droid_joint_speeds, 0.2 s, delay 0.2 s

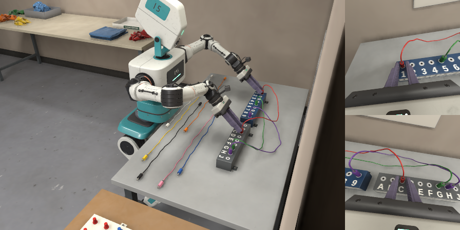R joints 109 30 -110 121 52 -76 100, 535 -92 76, 71 0 -70, 0 -100 0, 26. L joints 101 83 -105 126 49 -53 58, 534 359 71, 76 0 -65, 0 -100 0, 23. Torso joints 251. Base. Camera 817 -1352 923, -39 76 -52, 89 45 -2

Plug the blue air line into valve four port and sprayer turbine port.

[0.19, 0.03, 0.05, 0.24, 0.17, -0.13, 0.11, 0.82, 0.11, 0.22, 0.09, 0.26, 0.15, -0.17, -0.11, 0.82, 0.009, 0.000, 0.000, 0.00]
